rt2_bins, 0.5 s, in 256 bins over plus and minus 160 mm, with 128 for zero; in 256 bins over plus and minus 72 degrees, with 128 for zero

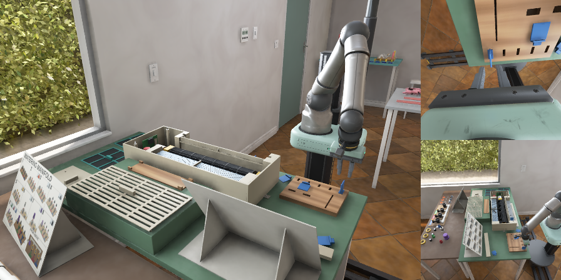R 398 229 98, -18 0 -98, -1 -100 0, 27. Base. Camera 1522 414 688, -74 -54 -40, -58 82 -2

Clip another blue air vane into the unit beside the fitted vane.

0 128 128 94 129 128 129 192 128 128 128
